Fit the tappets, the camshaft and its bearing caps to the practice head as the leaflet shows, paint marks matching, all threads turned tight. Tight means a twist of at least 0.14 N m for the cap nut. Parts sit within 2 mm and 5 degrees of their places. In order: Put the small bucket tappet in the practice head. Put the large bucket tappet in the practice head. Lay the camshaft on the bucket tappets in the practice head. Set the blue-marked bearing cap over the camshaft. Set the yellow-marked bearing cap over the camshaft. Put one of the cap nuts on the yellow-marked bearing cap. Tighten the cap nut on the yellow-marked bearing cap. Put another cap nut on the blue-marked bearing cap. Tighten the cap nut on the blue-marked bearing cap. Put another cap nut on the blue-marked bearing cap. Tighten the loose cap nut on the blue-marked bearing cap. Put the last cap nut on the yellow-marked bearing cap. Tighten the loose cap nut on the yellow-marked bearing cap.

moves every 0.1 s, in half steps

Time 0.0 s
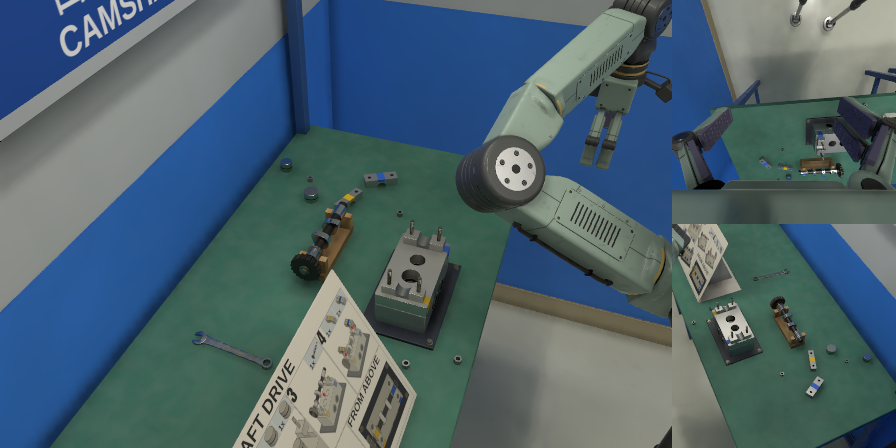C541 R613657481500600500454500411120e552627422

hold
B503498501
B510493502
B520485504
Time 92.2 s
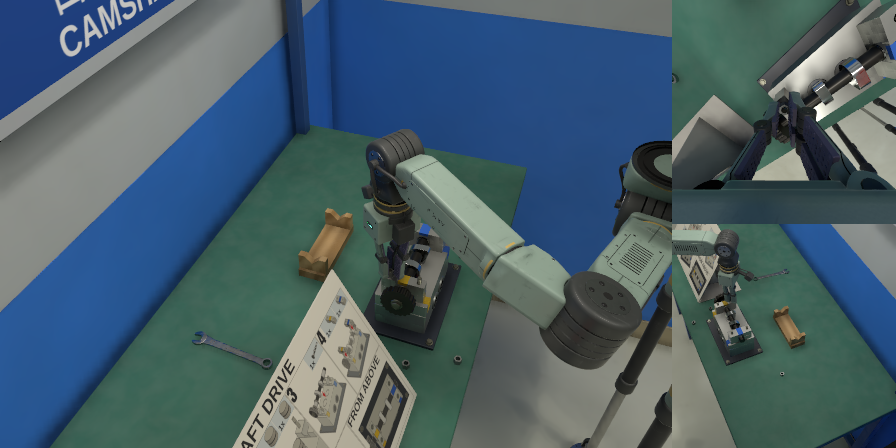C541 R518697448500600500593500536011e574650378

R500500500500622500500e503490501
R500500500500620500500
R500500500498618501500
R500500500500620500500e500498500
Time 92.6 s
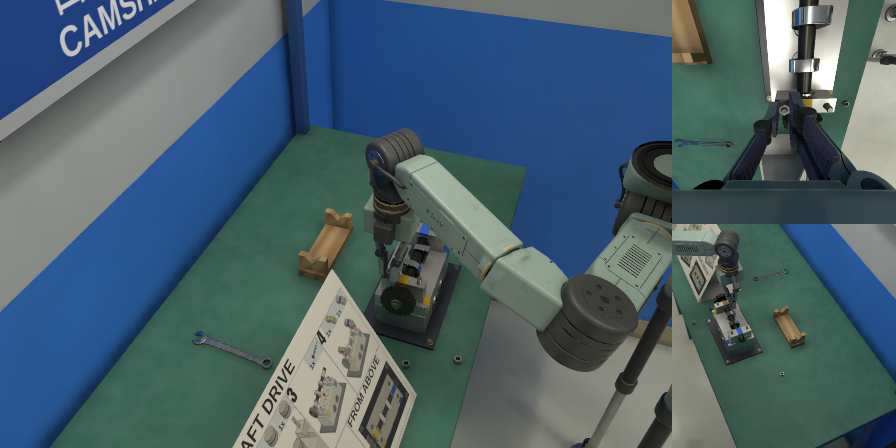C541 R518697448500600500587500451011e574652378

R500500500500618500500
R500500500500616500500e499506498
R500500500500604500500e504490499
R500500500500584500500
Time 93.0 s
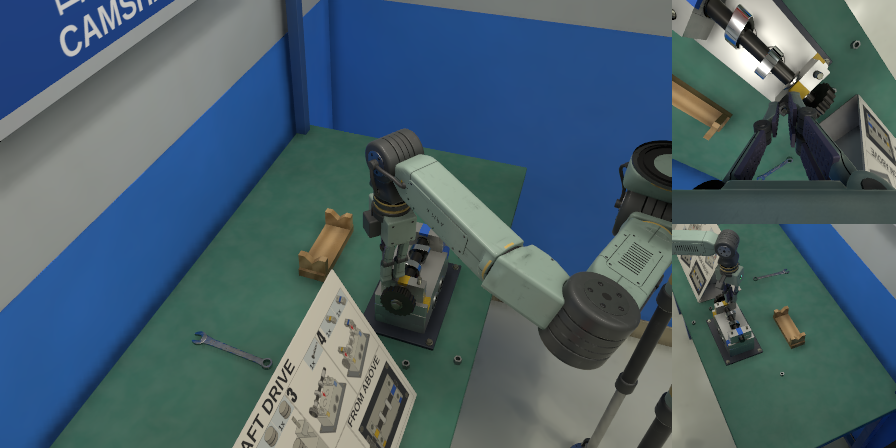C541 R518697448500600501528500404011e574650378

R500500500498568501500
R500500500500556500500
R500500500501544502500
R499500498501536502500
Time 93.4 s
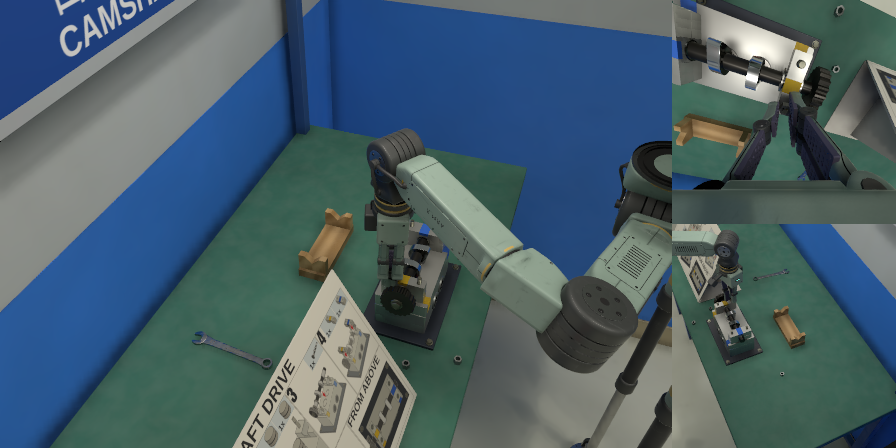C541 R519697448499600501490500401012e574652378

R499500498500520500500
hold
hold
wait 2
R500500500500500500510
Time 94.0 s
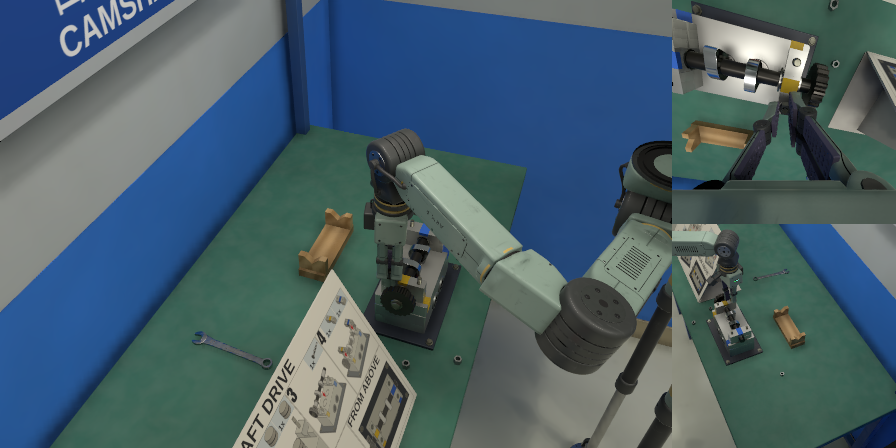C541 R518697448500600501484501401012e574653378

R500500500500500500508
hold
hold
R500500500
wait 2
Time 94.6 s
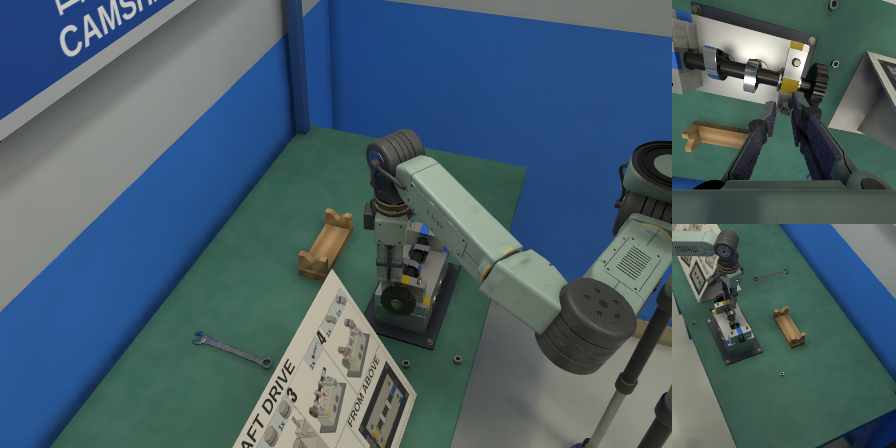C541 R518697448500600501484501401020e574653378

R501470494500492500500e516450502
R505440482500484500508e529426500
R513436451498474501500e546442486
R518456421500468500500
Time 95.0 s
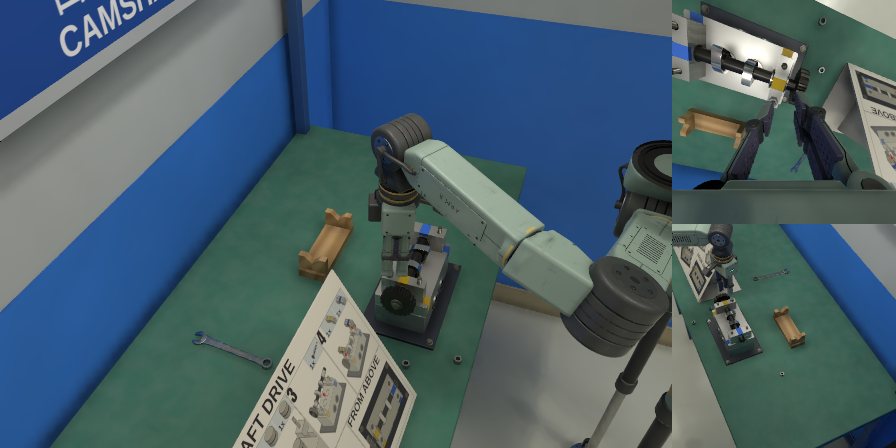C541 R520687441499600500498500400028e579643377

R519482409502462499500
R520502415502460499500
R517534431499458498500
R511562452499458498500
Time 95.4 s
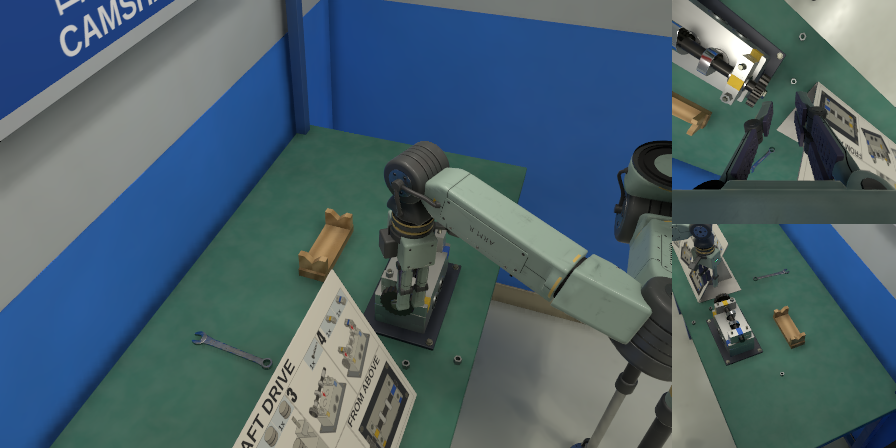C541 R524690425500600501527501404028e593644369

R508584468499458498500
R505594478500458500500
R501598487498460501500
R501596494500464500500
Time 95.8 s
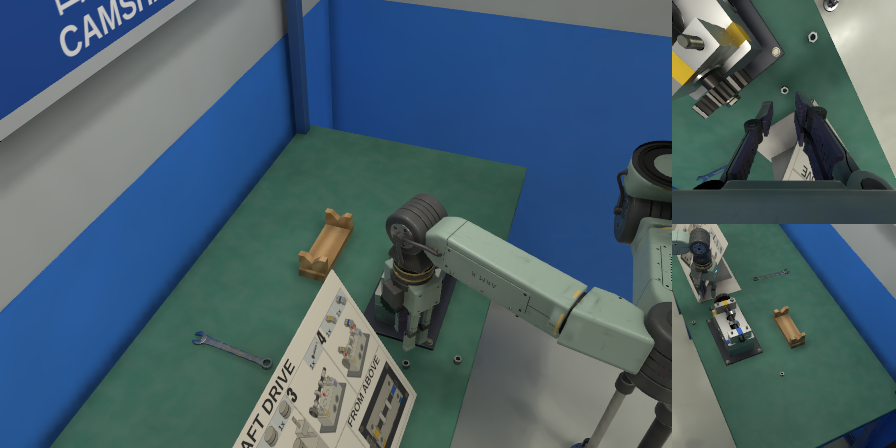C541 R525710420500600500555500416028e597651366

R502576499500474500500
R502554499500484500500
R500528500
hold
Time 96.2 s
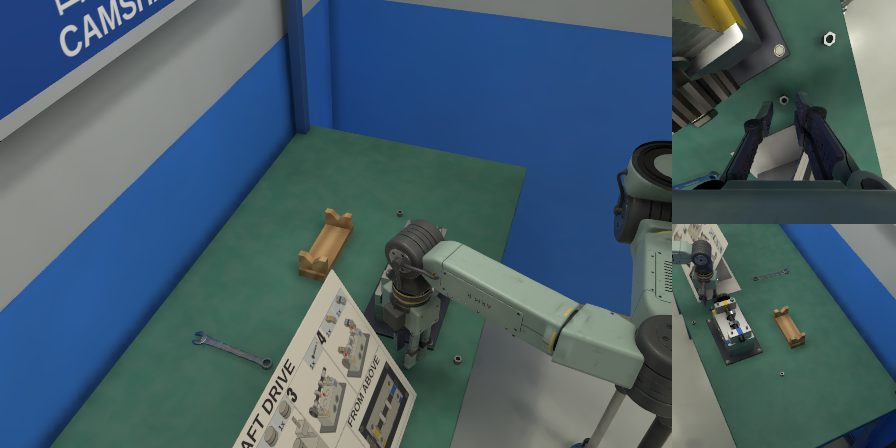C541 R525720420500600500563500422028e596656365

hold
hold
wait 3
R500518500
R500536500498498501500
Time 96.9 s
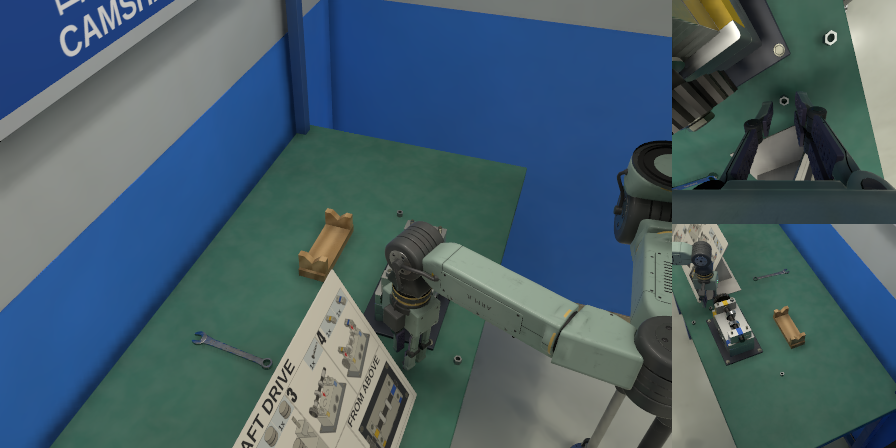C541 R525722420500600500563500422028e596657365

R500544500
R500536500
R500522500
hold
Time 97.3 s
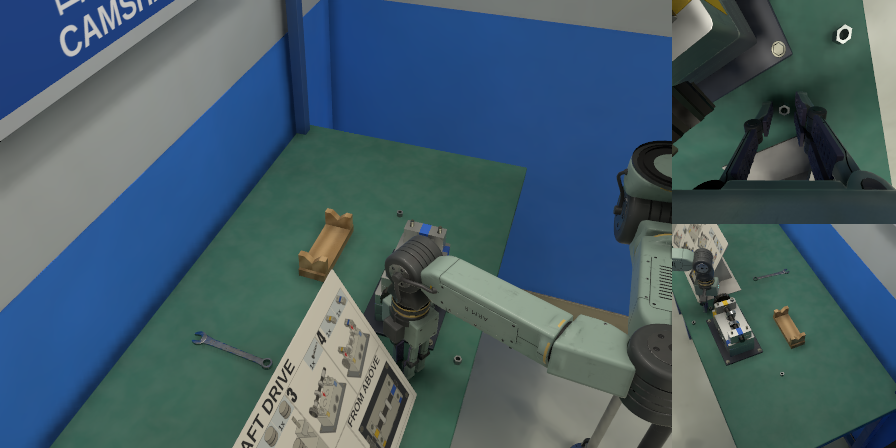C541 R525728420500600500564500423028e596660364

R500500500
R500500500500500500472
hold
hold
hold
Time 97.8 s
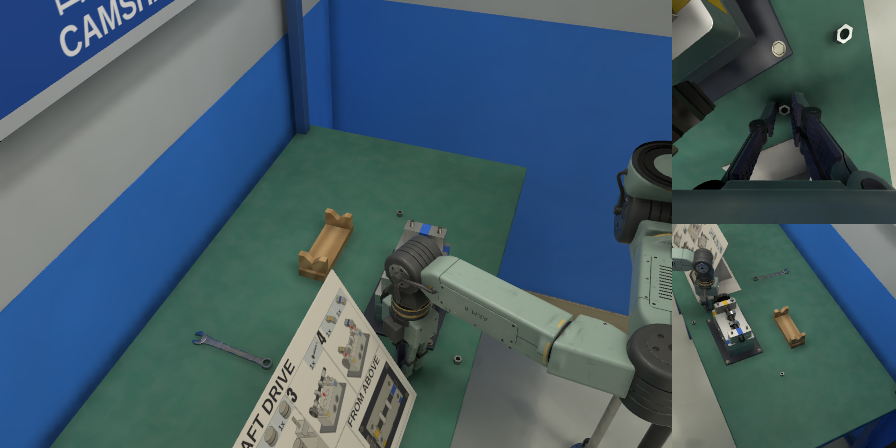C541 R525728420500600500564500423015e596660364

hold
hold
hold
hold
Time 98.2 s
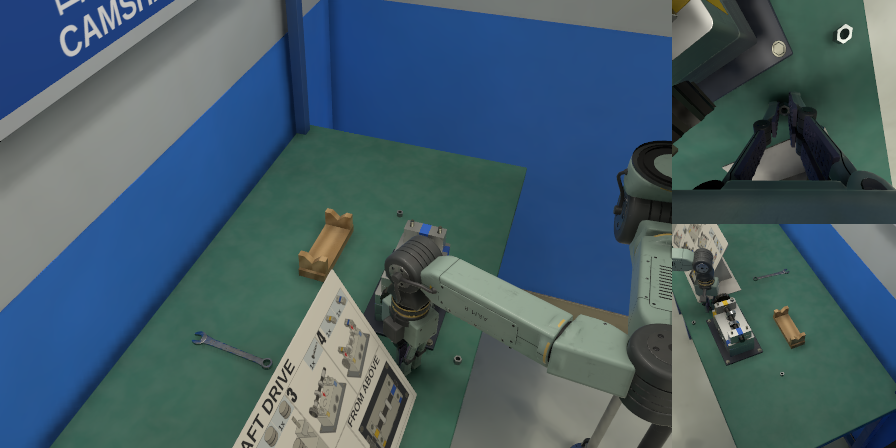C541 R525728420500600500564500423011e596660364

R500468500500480500500
R501436502500458500500
R502418503500440500500
R501420504502428499500
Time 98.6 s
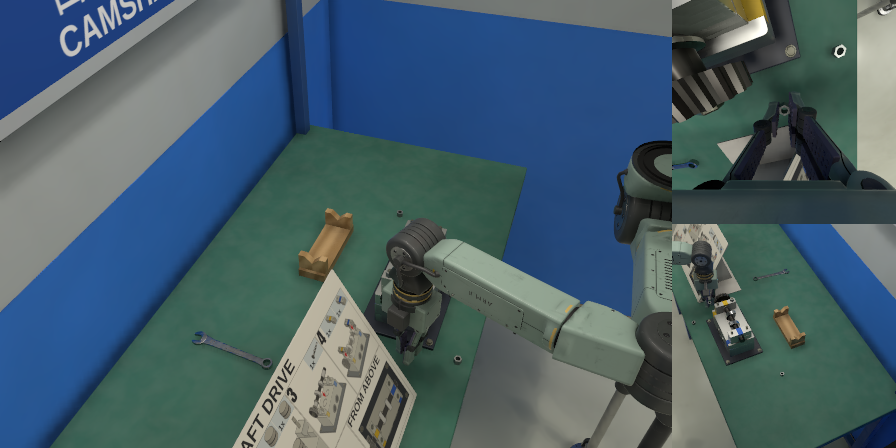C541 R525718421500600500581500442011e596654365

R500420507502422499500
R501424512500420500500
R501430516500422500500e503436519
R502434521500422500500e498456516
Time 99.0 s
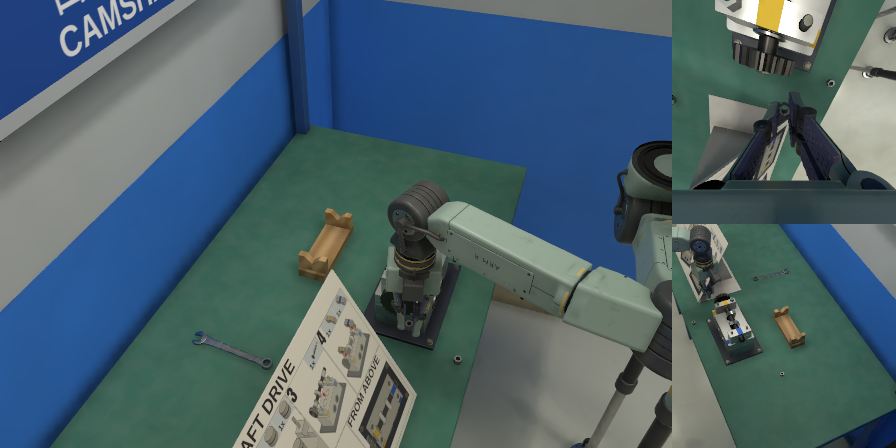C541 R525703422499600500599500489011e597641368

R504436524500420500500e493474512
R503442527502420499500e490474514
R504448531502420499500e486482514
R504452536500420500500e482482517
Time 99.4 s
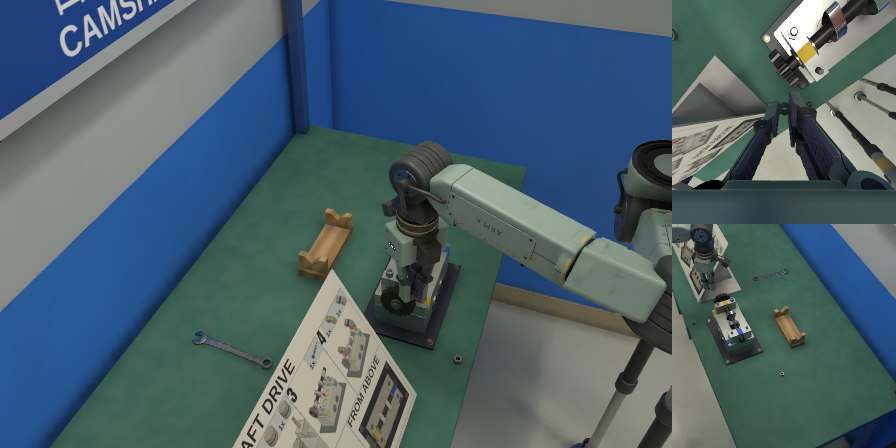C541 R526688429500600500585500553011e595636371

R504460543500422500500e477490515
R505464547500420500500e469496515
R506474553500420500500e467496519
R507482562500420500500e461498521
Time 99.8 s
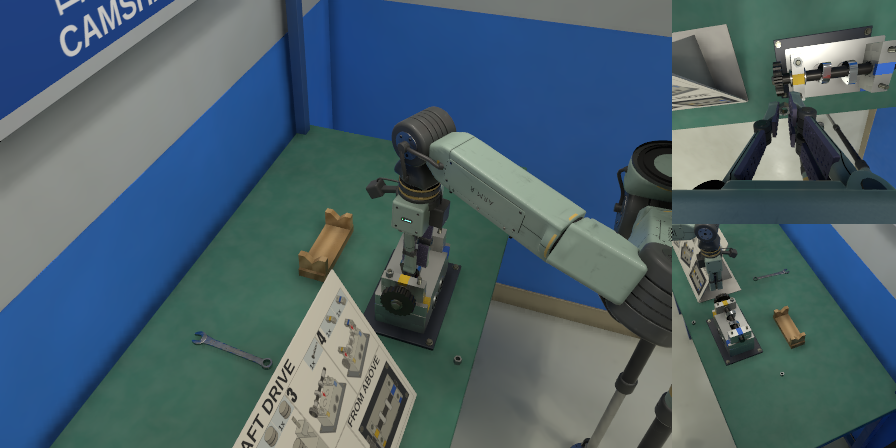C541 R527681439499600500542501591011e590634375

R509492571502420499500e461490528
R509500578502420499500e454494533
R509506583500422500500e449498536
R510508587501422502500e447498540
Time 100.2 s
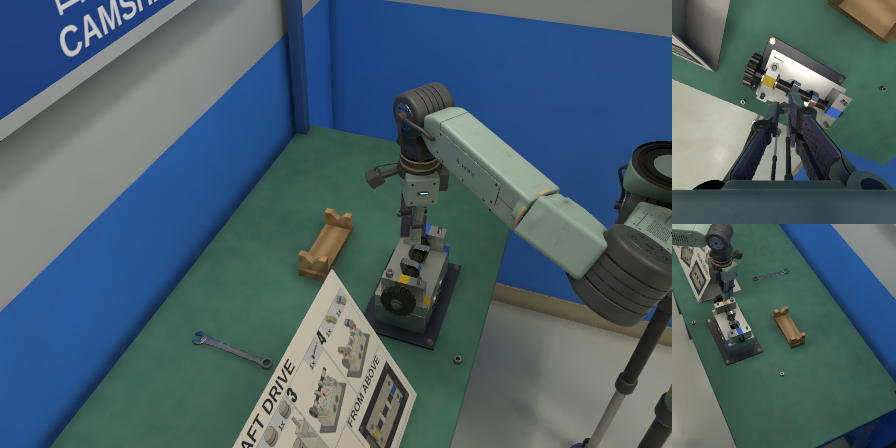C541 R529680455500600499486500599011e580632382

R511510589501418502500e442504543
R511512589502418499500e443504547
R510514584502420499500e445508551
R509518578501422502500e450514547
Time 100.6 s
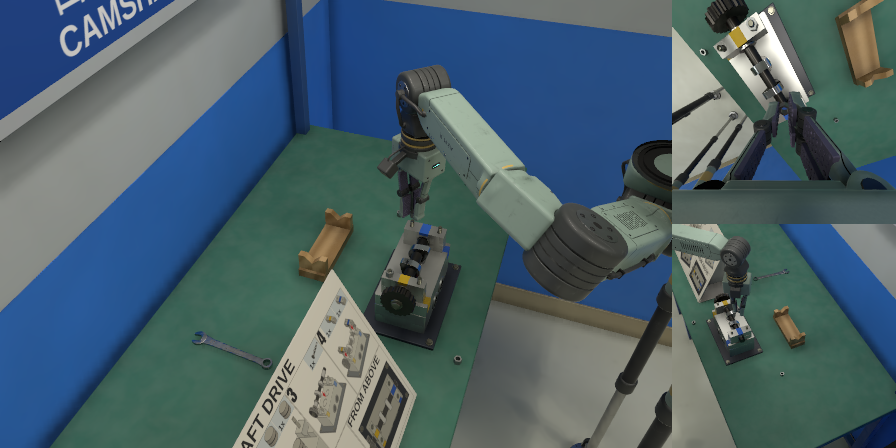C541 R531683473500600500433501574011e568633392

R506528553501434502500e460524531
R503536527502448499500e480516513
R501526509502470499500e494508502
R499510503
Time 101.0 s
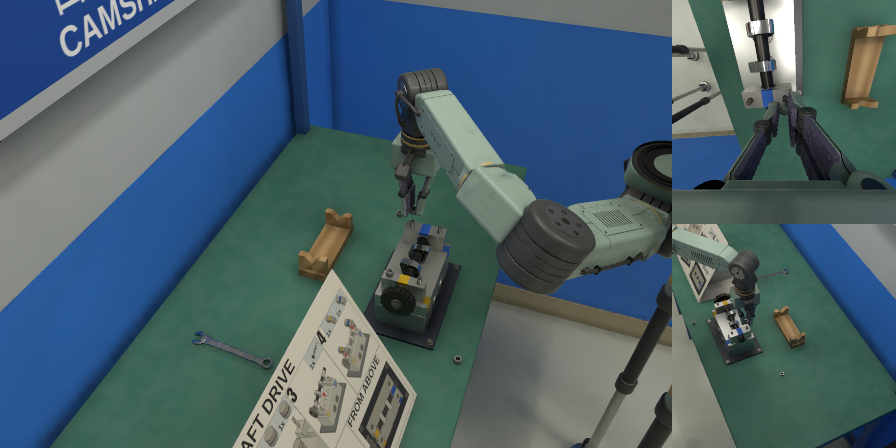C541 R532688481500600500411500545011e562636396

hold
R500500500500500500500
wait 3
R500512500
R500524500
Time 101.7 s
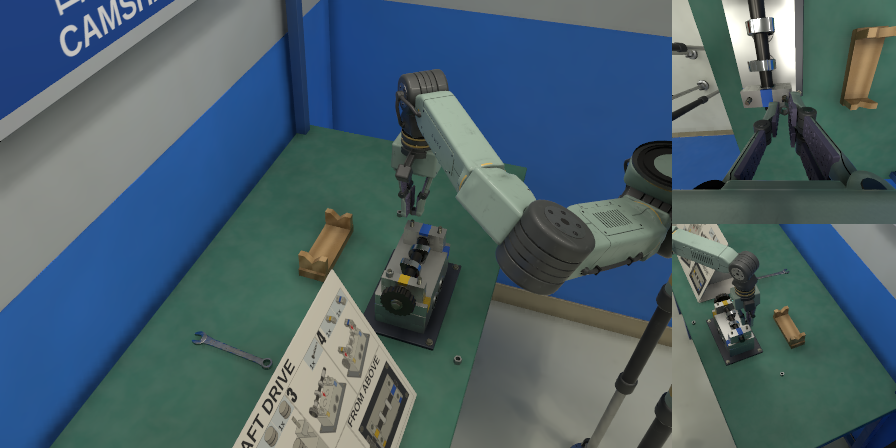C541 R532690481500600500410500544011e562636396

R500526500
R500518500
R500514500
R502512499
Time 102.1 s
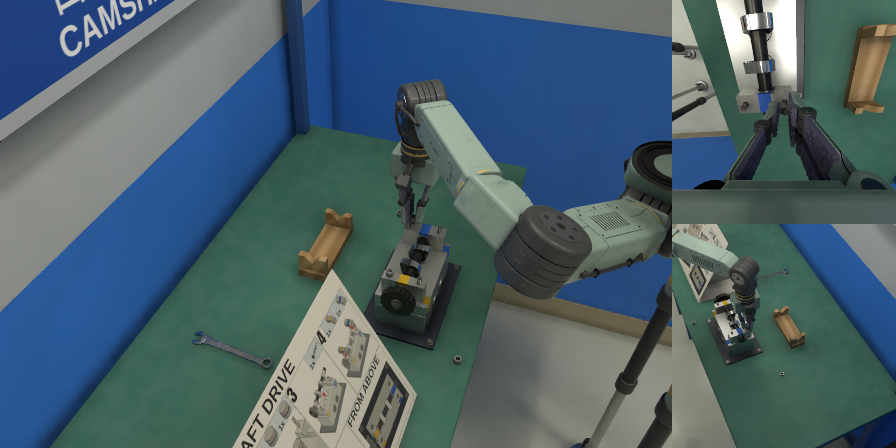C541 R532694481500600500410500544011e562638396

R500512500
R500510500
R500506500
hold
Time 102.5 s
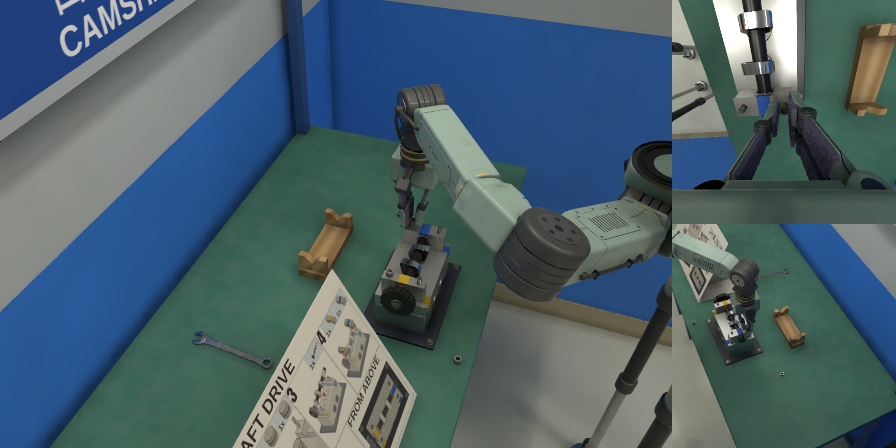C541 R532696481500600500410500544011e561639396

hold
R502504499500546500500
R502502499500592500500
R502502499500610500500
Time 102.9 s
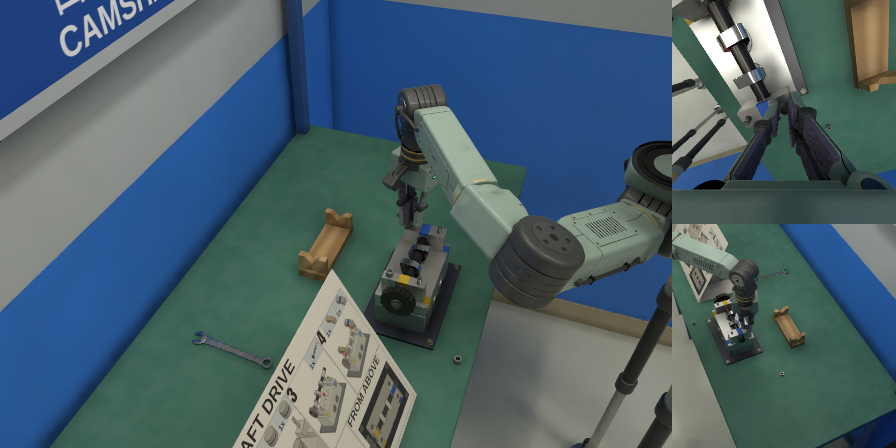C541 R532696481500600500435500576011e560642395

R502502499500612500500e484546498
R502502499500616500500
R502502499500616500500
R502502499500614500500e498506501
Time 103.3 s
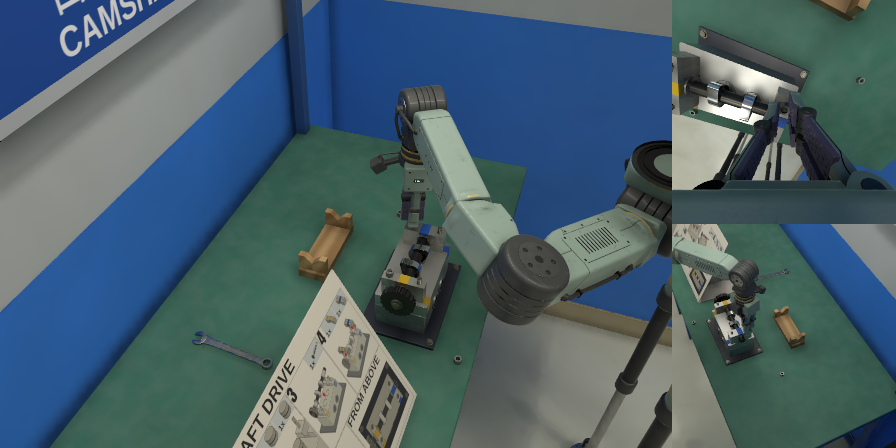C541 R532696481499600500512500599011e558650395

R502502499499614498500
R502502499499616498500e502496499
R502502499500614500500e503494498
R502502499500614500500
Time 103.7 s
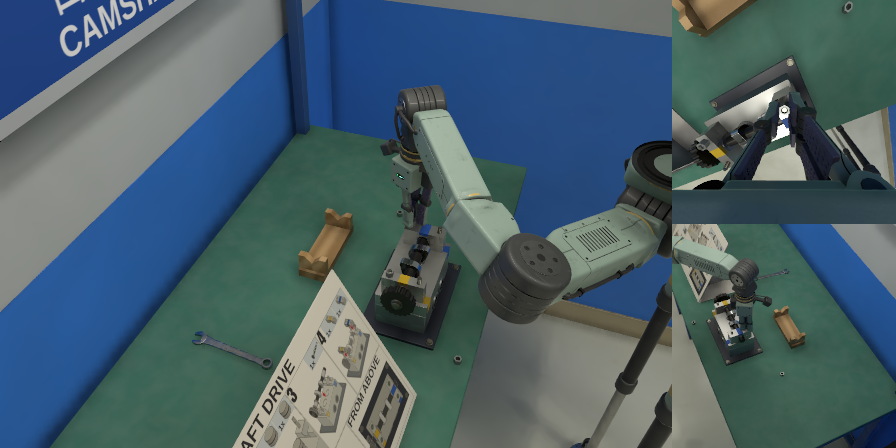C541 R532696481499600501582500558011e558649395

R502502499497614499500e498500501
R502502499497614499500e499496503
R502502499500614500500e498506501
R502502499499614498500e502496499
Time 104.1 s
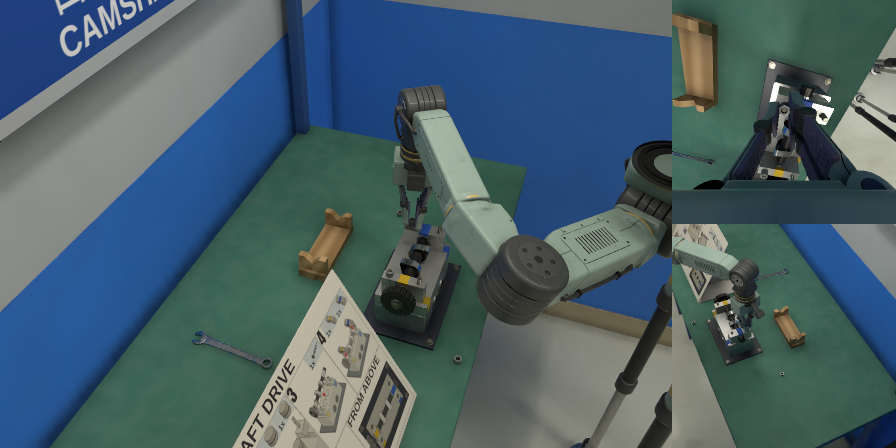C541 R532696481499600501598501478011e557650396

R502502499499614498500
R502502499500614500500e503492501
R502502499500616500500e503494498
R502502499498614501500e498504501
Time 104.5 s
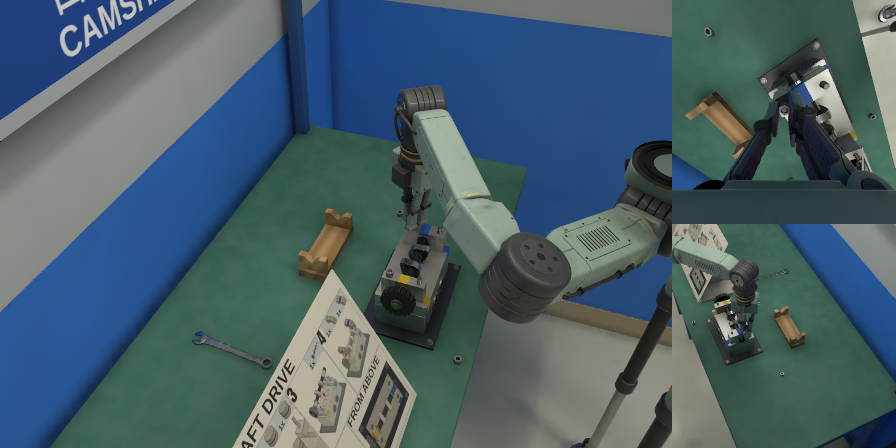C541 R532696481500600501551501414011e558649395

R502502499498614501500e499498503
R502502499497616499500
R502502499499612498500e500498500
R502502499499614498500e502496499
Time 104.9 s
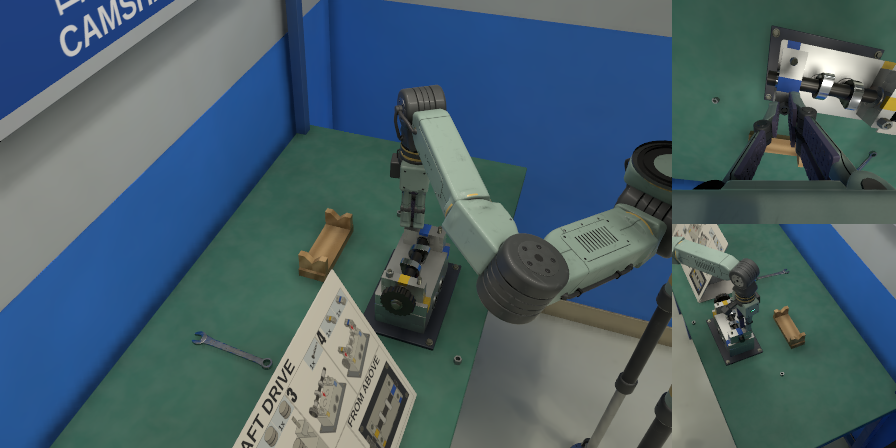C541 R532696481500600500470500405011e557650396

R502502499500610500500
R502502499500596500500
R500502500498568501510
R500502500498538501508
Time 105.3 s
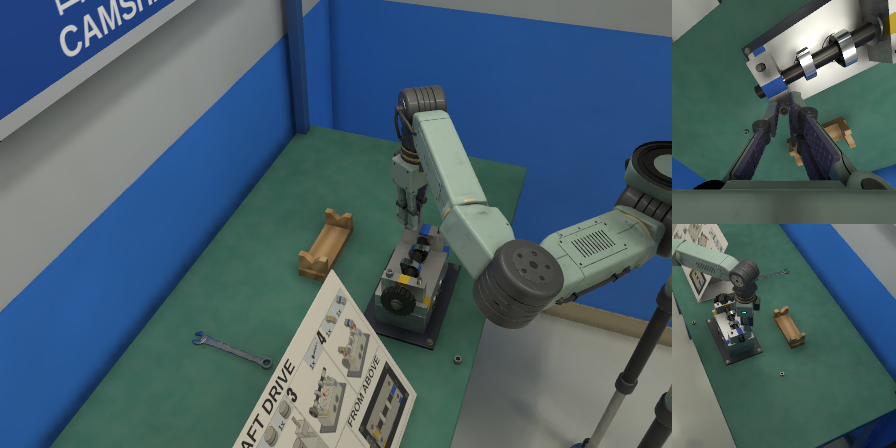C541 R532696481499600500421499439016e556653396

R500502500500514500500
hold
hold
hold
R500500500500452500500
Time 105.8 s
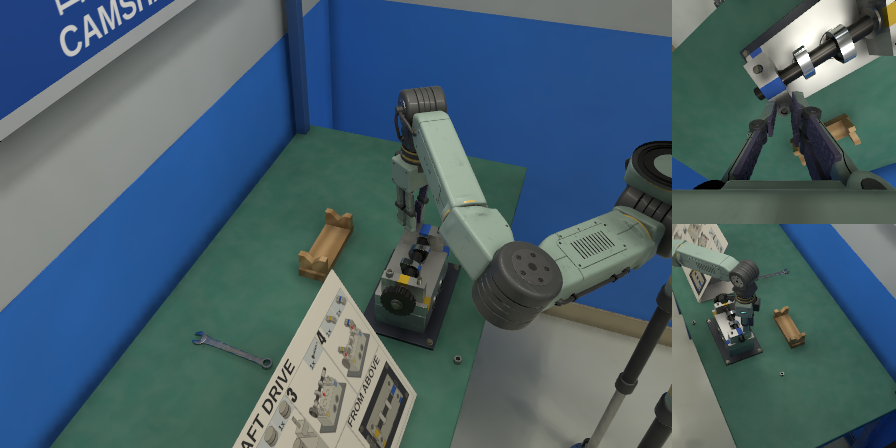C541 R532696481500600500419500441019e556654396

R499498498500406500500e511466498
R499498498500384500500
R500498500500384500500
R500500500500382500500
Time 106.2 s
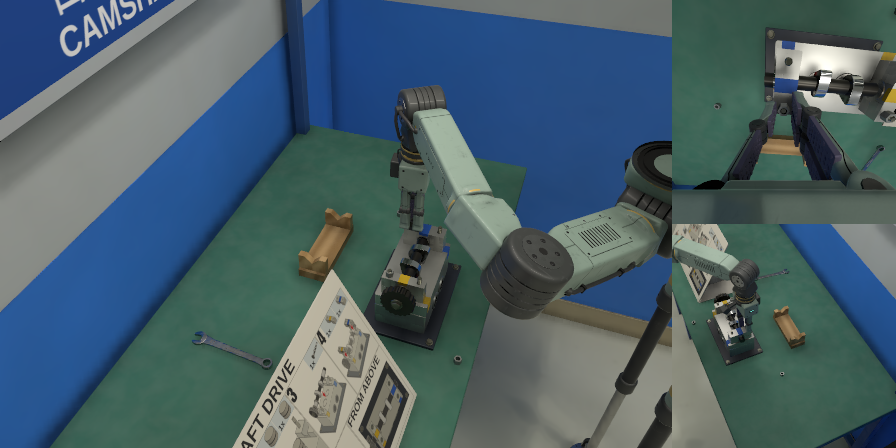C541 R532696481500600499482499402019e559646396

R500500500501382502500
R500500500503384501500e519456500
R500498500502382499500e512474499
R500498500500384500500e503490501
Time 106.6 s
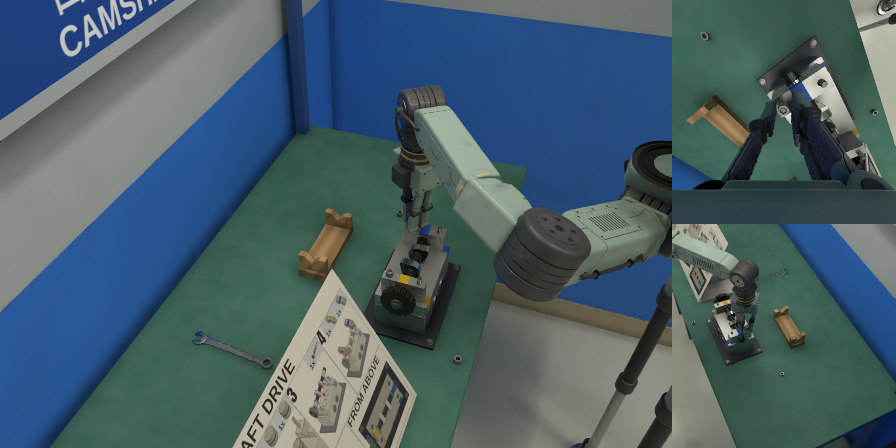C541 R532696481500600500563500423019e562639396

R500500500500386500500e499504498
R500500500500382500500e500500500
R500500500500382500500e499506498
R500498500500380500500e500500500
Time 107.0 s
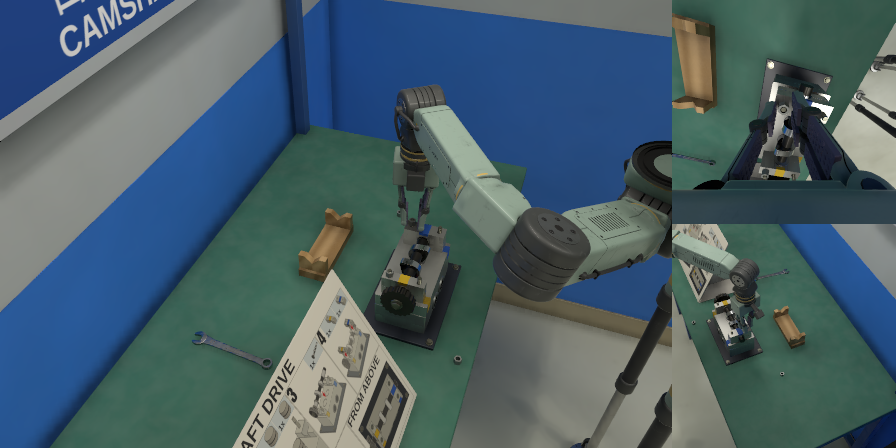C541 R532696481500600500599500486019e561639396

R500498500501384502500e504492499
R499498498501384502500e502498499
R500500500500384500500e500500500
R500500500500384500500e498502501
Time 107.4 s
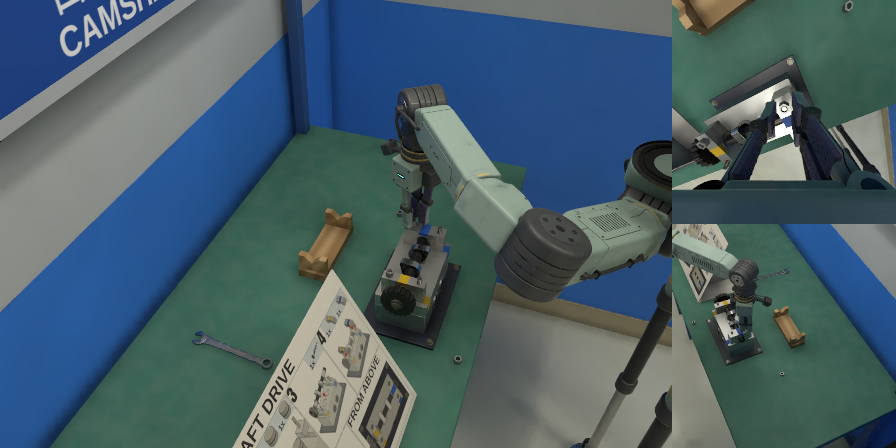C541 R532696481500600500568500574019e562638396

R500500500500384500500e500500500
R500500500500382500500e499504498
R500500500500382500500e500500500
R500498500500384500500e499504498
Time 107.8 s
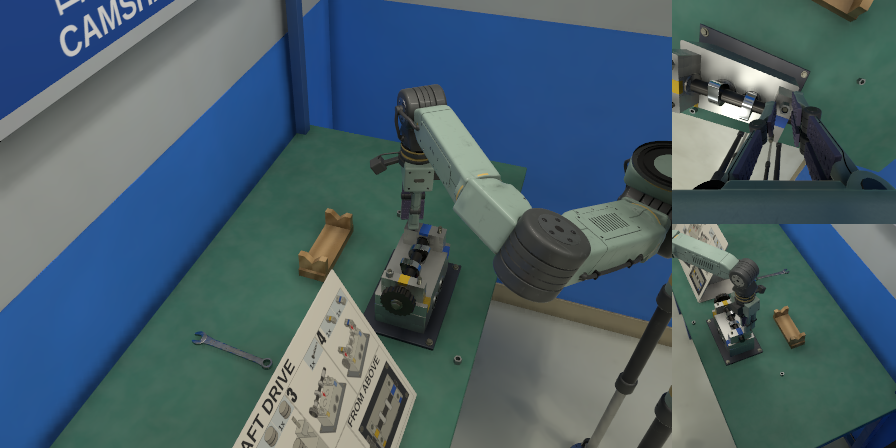C541 R532696481500600500490500600019e562639396

R500498500500380500500e502496499
R500500500500382500500e499504498
R500500500500386500500
R501500502500400500500
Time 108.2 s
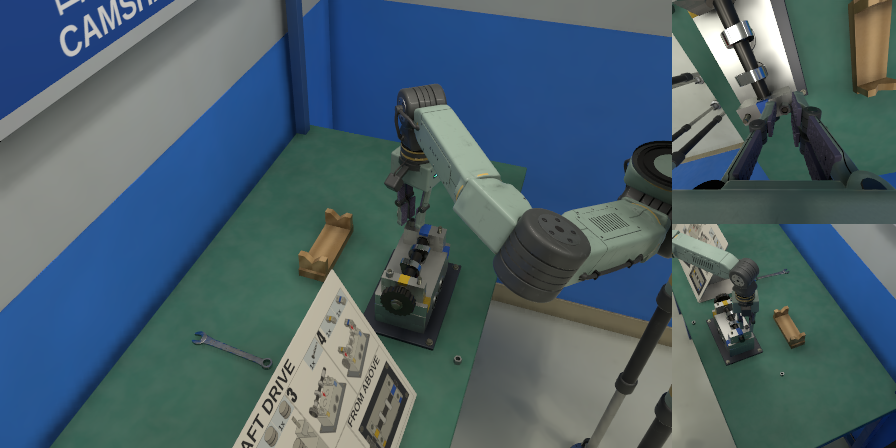C541 R532696481500600500418500557019e562638396

R500498500500424500481e504488502
R500500500500454500500
hold
R502500499500498500500
